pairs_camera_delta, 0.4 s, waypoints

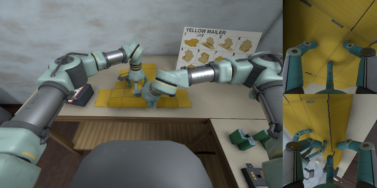R 21 14 597, -25 23 94, -56 76 -33, 43, tips 0 -30 132, 23 15 131, -26 15 133. L -26 -33 702, 1 67 74, -86 -37 35, 77, tips 0 47 146, 40 -23 146, -40 -23 147. Base. Head 0 48. Camera 518, 0 -67 -74

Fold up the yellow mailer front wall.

R: position x=+5 y=-15 z=+20 rotation rx=+5.0 ry=-11.0 rz=-7.2 grip=-1 thumb thumb_x=+0 thumb_y=-1 thumb_z=+0 index index_x=+1 index_y=-6 index_z=+0 middle middle_x=+0 middle_y=+0 middle_z=+0 | L: position x=-1 y=+12 z=+13 rotation rx=+0.3 ry=-0.6 rz=+0.4 grip=+7 thumb thumb_x=+0 thumb_y=+1 thumb_z=+1 index index_x=+0 index_y=-3 index_z=+2 middle middle_x=-5 middle_y=-3 middle_z=+1 | base forward=+0 left=+0 turn_left=+0.0 | head pan=-0.1 tilt=+0.0
